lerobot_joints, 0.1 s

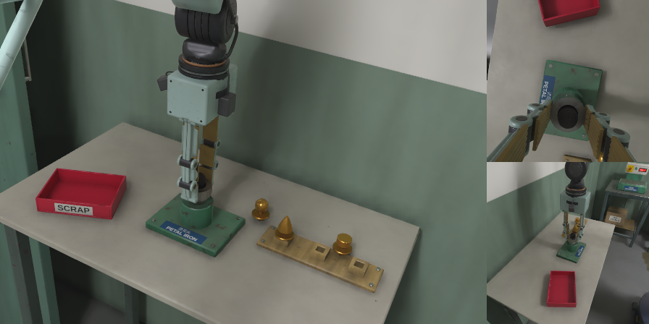R joints -12 45 96 0 38 99, 835 164 114, 0 0 -100, 100 4 0, 54. Torso joints 162. Camera 74 -277 713, 77 35 -53, 46 -88 8
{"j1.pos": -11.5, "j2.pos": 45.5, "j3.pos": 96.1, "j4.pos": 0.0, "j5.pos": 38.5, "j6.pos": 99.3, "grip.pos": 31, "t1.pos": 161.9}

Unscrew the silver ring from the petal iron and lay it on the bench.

{"j1.pos": -11.5, "j2.pos": 45.3, "j3.pos": 96.1, "j4.pos": 0.0, "j5.pos": 38.7, "j6.pos": 78.4, "grip.pos": 25, "t1.pos": 162.0}
